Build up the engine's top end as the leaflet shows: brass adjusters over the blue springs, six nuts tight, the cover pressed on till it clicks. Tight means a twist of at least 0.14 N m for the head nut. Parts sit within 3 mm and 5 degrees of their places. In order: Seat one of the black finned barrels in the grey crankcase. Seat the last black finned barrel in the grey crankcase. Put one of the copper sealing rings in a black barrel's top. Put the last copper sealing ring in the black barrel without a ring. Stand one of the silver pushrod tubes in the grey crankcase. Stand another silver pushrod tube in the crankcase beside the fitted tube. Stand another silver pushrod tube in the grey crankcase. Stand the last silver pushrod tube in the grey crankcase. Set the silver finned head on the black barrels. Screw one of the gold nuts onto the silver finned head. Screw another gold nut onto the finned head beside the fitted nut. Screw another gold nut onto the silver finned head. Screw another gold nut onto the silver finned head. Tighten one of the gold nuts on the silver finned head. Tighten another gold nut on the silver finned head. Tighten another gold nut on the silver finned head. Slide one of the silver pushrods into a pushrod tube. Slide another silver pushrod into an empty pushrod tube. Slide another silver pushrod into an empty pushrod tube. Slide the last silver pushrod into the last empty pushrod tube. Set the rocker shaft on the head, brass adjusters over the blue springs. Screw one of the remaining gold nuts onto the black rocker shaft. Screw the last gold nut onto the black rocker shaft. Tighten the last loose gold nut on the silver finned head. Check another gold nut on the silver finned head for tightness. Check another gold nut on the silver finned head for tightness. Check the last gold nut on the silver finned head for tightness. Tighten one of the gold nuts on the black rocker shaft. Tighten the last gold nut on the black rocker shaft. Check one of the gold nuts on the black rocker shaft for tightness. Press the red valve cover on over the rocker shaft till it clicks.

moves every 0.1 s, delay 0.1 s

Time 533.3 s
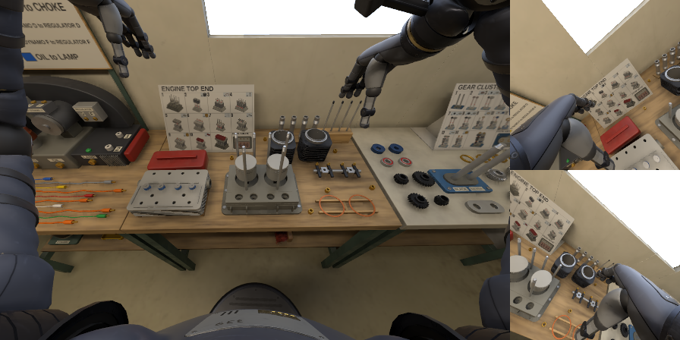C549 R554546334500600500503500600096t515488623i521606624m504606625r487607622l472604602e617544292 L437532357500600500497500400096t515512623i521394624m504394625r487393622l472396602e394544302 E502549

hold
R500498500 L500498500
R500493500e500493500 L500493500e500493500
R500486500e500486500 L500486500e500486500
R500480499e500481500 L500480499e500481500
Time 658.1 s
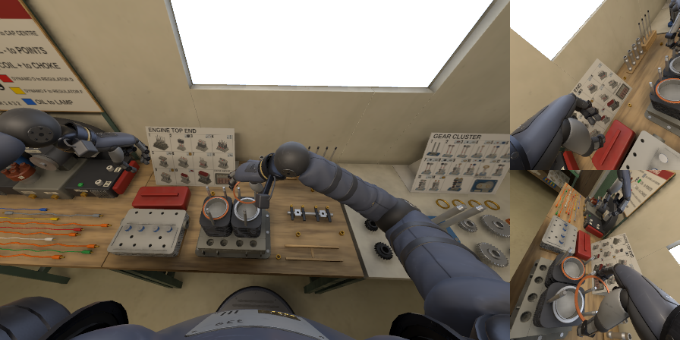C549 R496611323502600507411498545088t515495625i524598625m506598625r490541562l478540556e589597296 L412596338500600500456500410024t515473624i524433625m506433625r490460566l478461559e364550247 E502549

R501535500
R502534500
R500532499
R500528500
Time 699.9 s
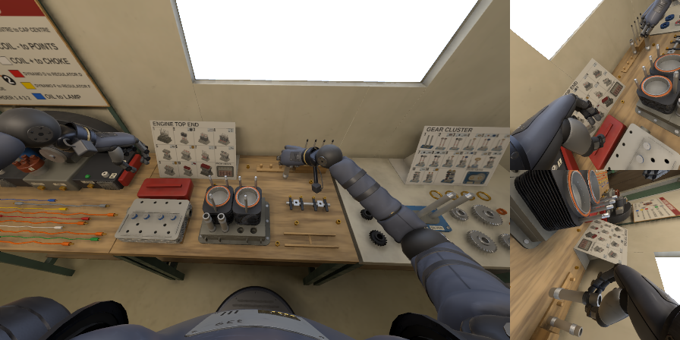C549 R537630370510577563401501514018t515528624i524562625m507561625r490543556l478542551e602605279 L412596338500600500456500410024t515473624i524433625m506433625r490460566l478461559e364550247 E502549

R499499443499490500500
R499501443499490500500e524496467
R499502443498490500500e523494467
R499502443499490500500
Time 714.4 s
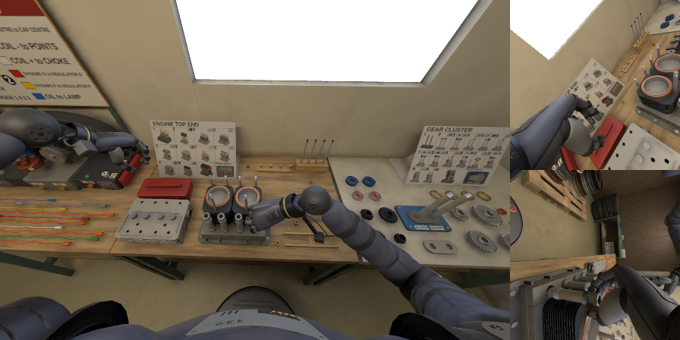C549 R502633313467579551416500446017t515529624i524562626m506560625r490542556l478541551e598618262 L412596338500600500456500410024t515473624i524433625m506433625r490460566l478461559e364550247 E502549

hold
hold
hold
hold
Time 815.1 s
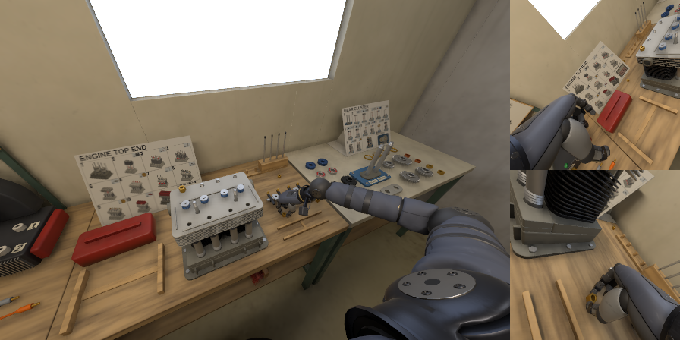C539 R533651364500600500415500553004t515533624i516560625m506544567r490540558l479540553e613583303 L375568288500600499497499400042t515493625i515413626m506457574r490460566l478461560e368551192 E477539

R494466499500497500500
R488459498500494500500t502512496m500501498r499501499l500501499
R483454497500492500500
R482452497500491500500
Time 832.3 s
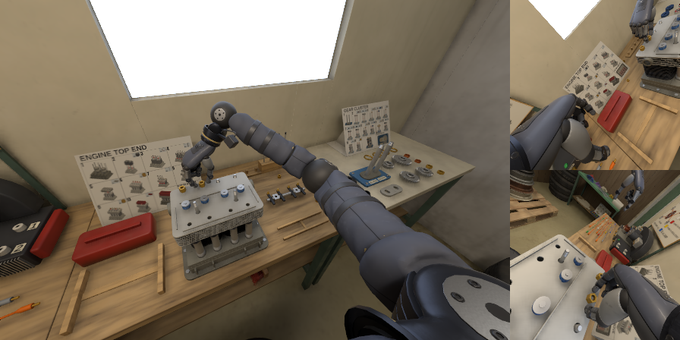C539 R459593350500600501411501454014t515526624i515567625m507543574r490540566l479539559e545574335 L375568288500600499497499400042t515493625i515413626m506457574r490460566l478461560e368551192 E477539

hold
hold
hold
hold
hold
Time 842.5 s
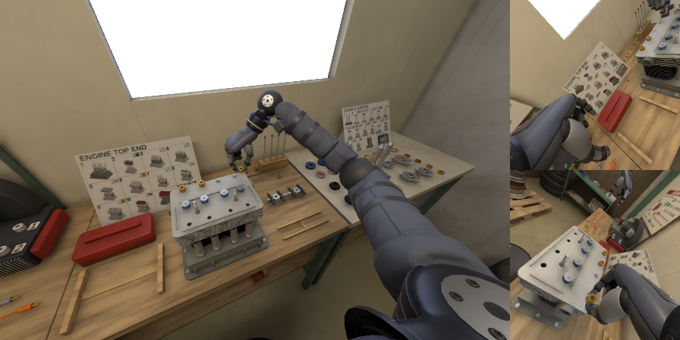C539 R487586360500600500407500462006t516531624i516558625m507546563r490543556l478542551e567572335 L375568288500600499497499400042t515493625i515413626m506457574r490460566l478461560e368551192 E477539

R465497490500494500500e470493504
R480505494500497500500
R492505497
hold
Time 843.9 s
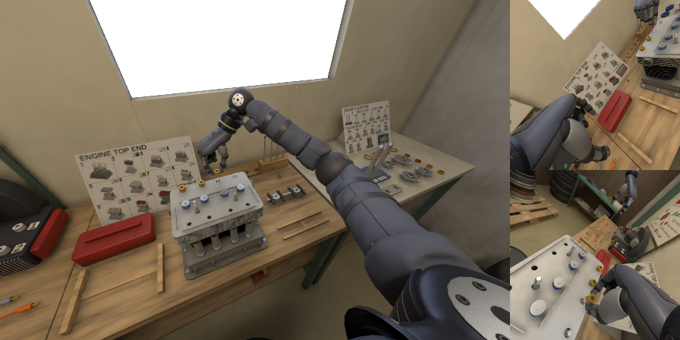C539 R470586356500600500411500454006t516531624i516558625m507546563r490543556l478542551e554570337 L375567289500600499497499400042t515493625i515413626m506457574r490460566l478461560e368551192 E477539

R500509499
R500507500
R500506500500503500500
R500504500500521500500
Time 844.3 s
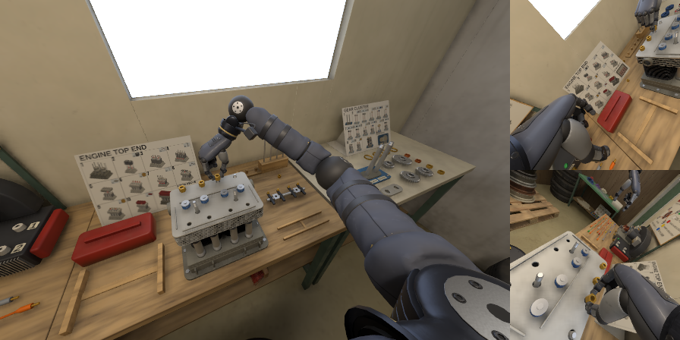C539 R470590355500600500411500454006t516531624i516558625m507546563r490543556l478542551e554572336 L375567288500600499497499400042t515493625i515413626m506457574r490460566l478461560e368551192 E477539

R501502501500540499500
R501501501500549500500
R501501501500552500500
R501501500500552500500
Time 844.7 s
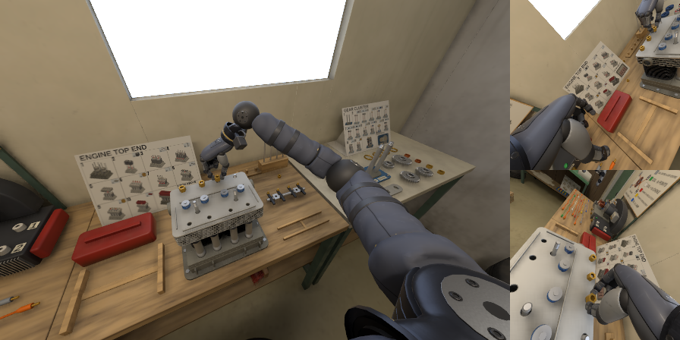C539 R470591356501600500400501501005t515532624i516559625m507546563r490543556l478542551e563574335 L375567289500600499497499400042t515493625i515413626m506457574r490460566l478461560e368551192 E477539

R500501501500551500500
R500501501500551500500
R500500501500549500500t502509498i501492498
R500500501500531500500t500503499i500497499
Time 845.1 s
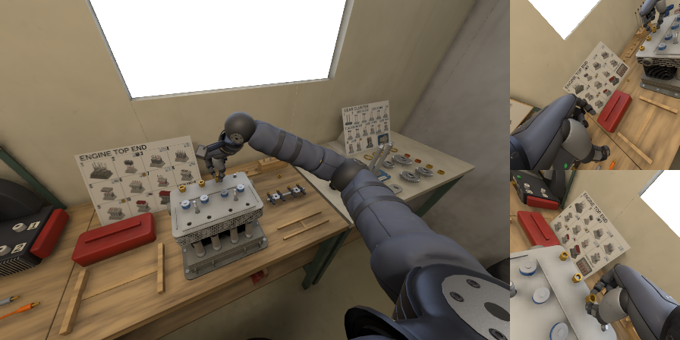C539 R470591356500600499423501563005t515532624i516559625m507546563r490543556l478542551e563573335 L375567289500600499497499400042t515493625i515413626m506457574r490460566l478461560e368551192 E477539

Rt500499500i500501500
R500501500500502499500t500499500i500503500
Rt501499500i500503500
R500500500
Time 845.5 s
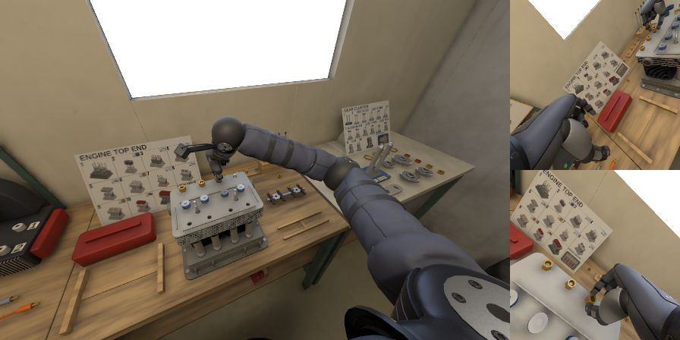C539 R470591356500600499451500587008t515529624i516560626m507546563r490543556l478542551e559572336 L375567289500600499497499400042t515493625i515413626m506457574r490460566l478461560e368551192 E477539

hold
hold
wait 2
R500501499
R501501499501499500500
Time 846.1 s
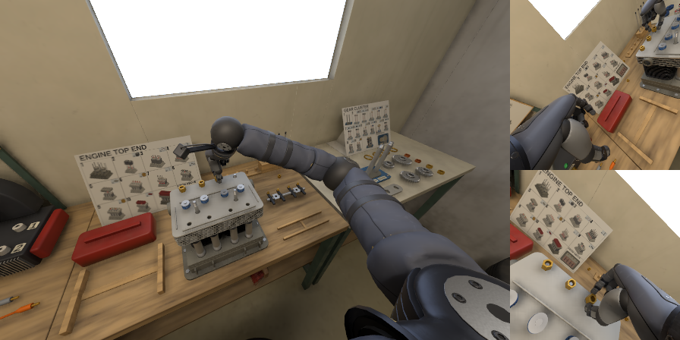C539 R470591356500600499451501587010t515528624i516562625m507546563r490543556l478542551e558572336 L375567288500600499497499400042t515493625i515413626m506457574r490460566l478461560e368551192 E477539

R504501506501498500500
R505500512500497500500t500501500i500502500m500498504r500499502l501498504
R494500504500496500500i499502500m500499503r500497503l500499503
R483500491500496500500t499504499r500497503l500500503e487496502
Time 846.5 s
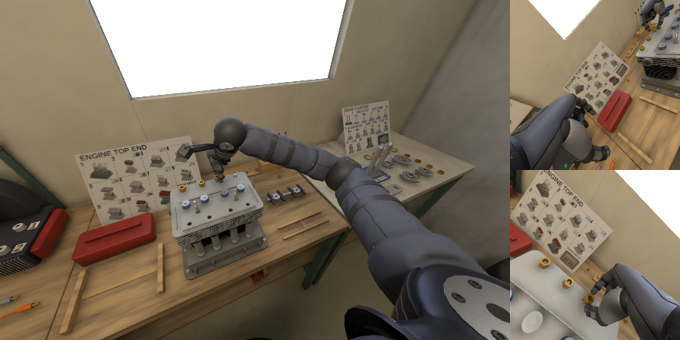C539 R472592358500600500449500586012t516526625i516562625m507545564r490542557l478541552e560573336 L375567289500600499497499400042t515493625i515413626m506457574r490460566l478461560e368551192 E477539

R488500482500496500500t502506499m500500502r500500502l500500502
R502500482500496500500m500499503r500500502
R517500495500496500500m500499503r500501503
R523500511500496501500t501500500m499500505r500501503l500500502
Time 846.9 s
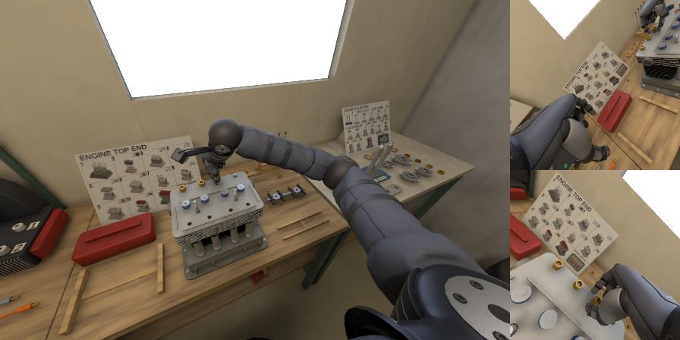C539 R469592353500600500444500583008t515530624i515564625m507544567r490540560l478540555e559572336 L375568288500600499497499400042t515493625i515413626m506457574r490460566l478461560e368551192 E477539

R513500520500497500500t500499500r500500502
R497501517499497500500i500495499r500500502
R481500503500496500500m500500502l501500501
R477500487500496500500r500500502
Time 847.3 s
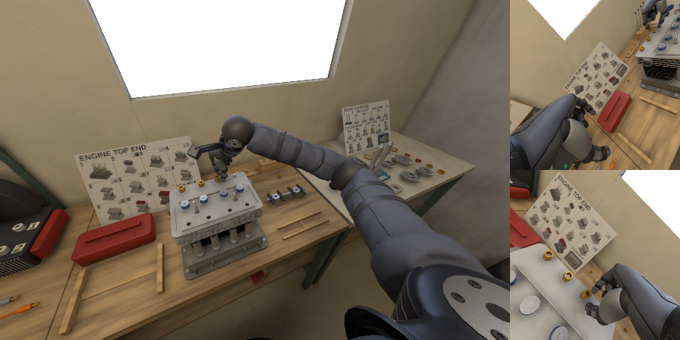C539 R472592358500600500439500579009t515530624i515564626m506544572r490541564l478540557e562572335 L375567288500600499497499400042t515493625i515413626m506457574r490460566l478461560e367551192 E477539

R490499480500496500500t503501500
R505499482500496500500t507505500l500499501
R517500498500496500500m500500501 L500500499
R521501513500496500500t500501500
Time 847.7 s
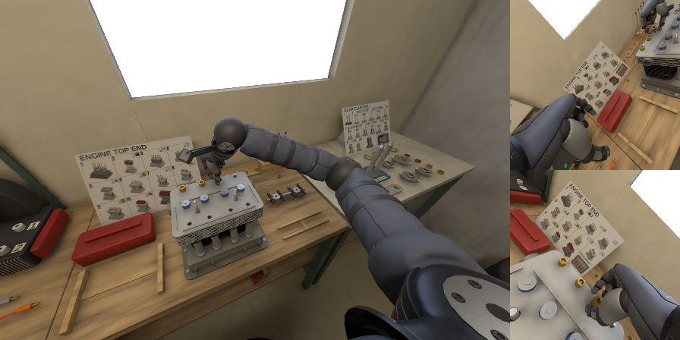C539 R469592353500600500434500575010t515529624i515564625m506543573r490541565l478540558e561573336 L375568289500600499497499400042t515493625i515413626m506457574r490460566l478461560e368551192 E477539

R510501521500497500500l501500501
R495501517500497500500 L502499501
R483500501500496500500
R480499485500496500500e486498502
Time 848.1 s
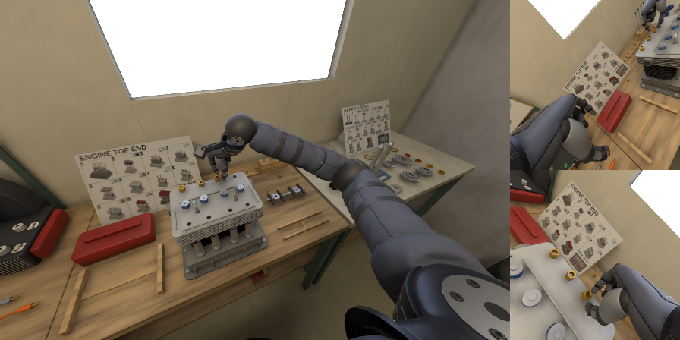C539 R472592359500600500430500572009t515530624i515564626m506543574r490541566l479540559e564573335 L375567288500600499497499400042t515493625i515413626m506457574r490460566l478461560e367551192 E477539

R492499479500496500500e498497501
R507499483500496500500t507505500e511499499
R518500500500496500500t503503500
R519500516500496501500t500501500
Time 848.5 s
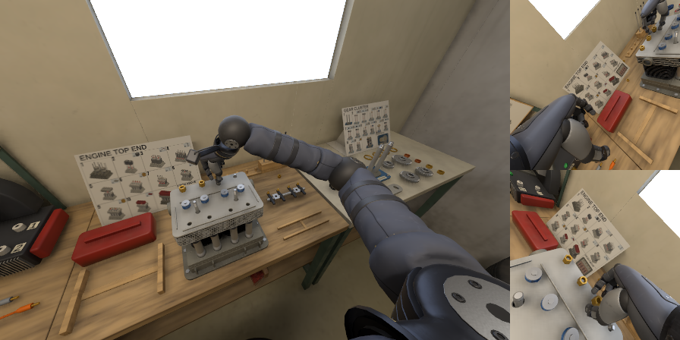C539 R470592352500600500426500567010t515529625i515564625m506543574r490541566l479540559e563572336 L375568288500600499497499400042t515493625i515413626m506457574r490460566l478461560e368551192 E477539

R508501522500497500500t499500500
R493501516500497500500
R482500499500496500500 L500500500
R481500483500496500500
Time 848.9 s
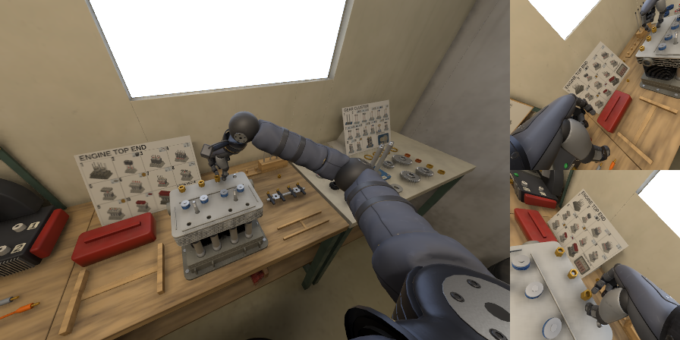C539 R471592359500600500422500563009t515530625i515564626m506543574r490541566l479540559e565572335 L375567288500600499497499400042t515493625i515413626m506457574r490460566l478461560e367551192 E477539

R495500478500496500500
R510500483500496500500t507506499
R518500502500496500500
R517500518500496500500t501501500
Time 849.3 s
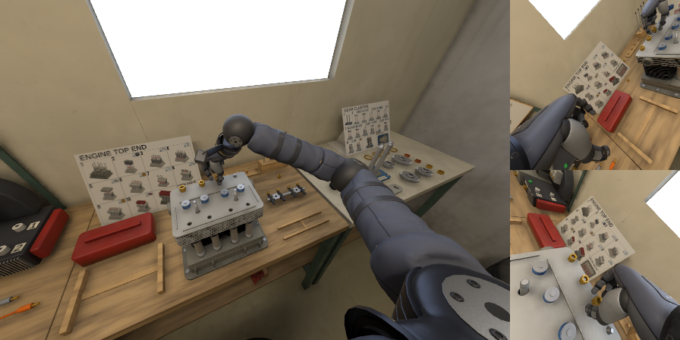C539 R470592352500600500419500558010t515529625i515564625m506543574r490541566l479540559e565573335 L375567288500600499497499400042t515493625i515413626m506457574r490460566l478461560e368551192 E477539

R505501523500497500500
R491501516499497500500t499499500
R483500497500496500500
R484499481501496500500
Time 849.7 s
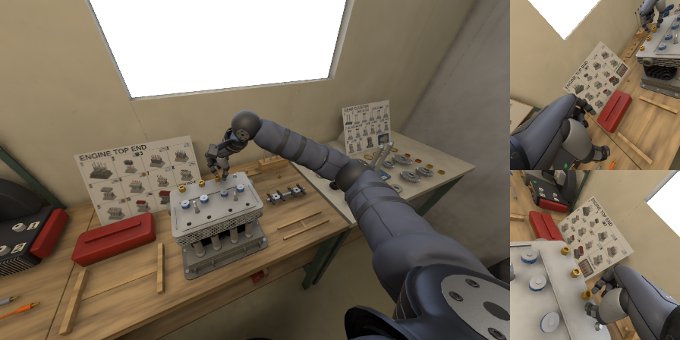C539 R471592359500600500415500553009t516530624i515564626m506543574r490541566l479540559e565573334 L375567288500600499497499400042t515493625i515413626m506457574r490460566l478461560e367551192 E477539

R497499477500496500500
R511499484500496500500t506505500
R518500504500496500500
R515500520500496501500t501501500
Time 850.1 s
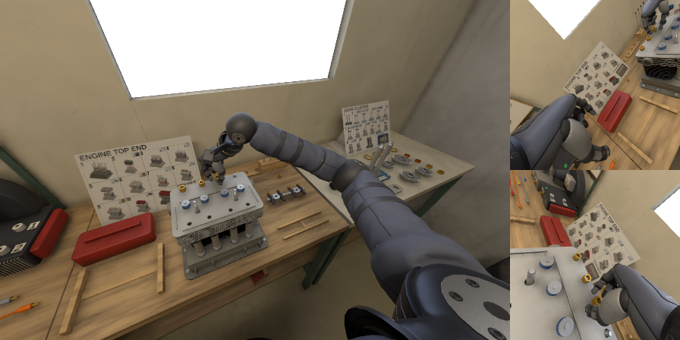C539 R470592352500600500412500548010t515528624i515564625m506543574r490541566l479540559e566574335 L375567288500600499497499400042t515493625i515413626m506457574r490460566l478461560e368551192 E477539

R502501524500497500500
R490501515499497500500t499500500
R483500495500496500500
R486500479501496500500
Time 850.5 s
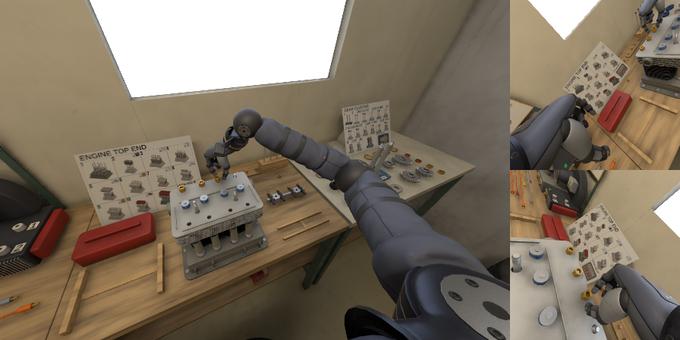C539 R471592359500600500410500543009t515530624i515564626m506543574r490541566l479540559e565574334 L375567288500600499497499400042t515493625i515413626m506457574r490460566l478461560e367551192 E477539

R500499477500496500500e505499499
R513500486500496500500t507505500e516499497
R517500506500496500500t503503500 L500500499
R512501521499496500500t501501500
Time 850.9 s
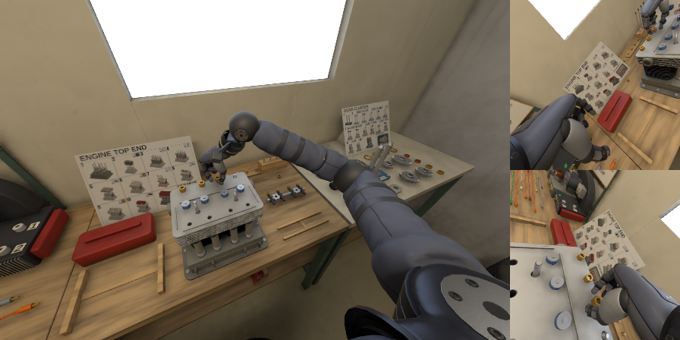C539 R471592352500600501407500537010t515529625i515564625m506543574r490541566l479540559e567574335 L375568289500600500497500400042t515493625i515413626m506457574r490460566l478461560e368551192 E477539

R499501524500497500500
R488501514500497500500t499500500 L501500502
R485500493500496500500
R489499477500496500500
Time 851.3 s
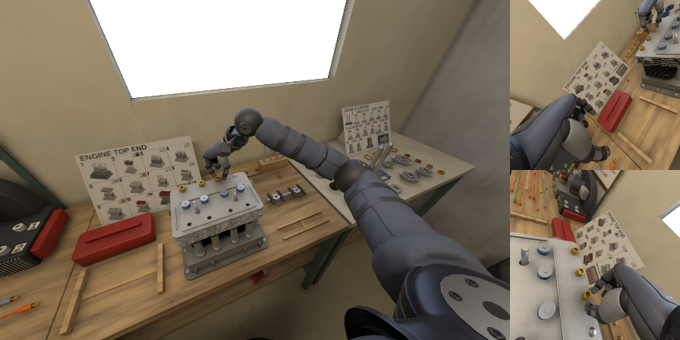C539 R470593359500600500405500532009t516530625i515564626m506543574r490541566l479540559e565574334 L375568288500600499497499400042t515493625i515413626m506457574r490460566l478461560e368551192 E477539

R503499477500496500500
R514499487500496500500t506505499
R516500508500497500500
R509501523500496500500
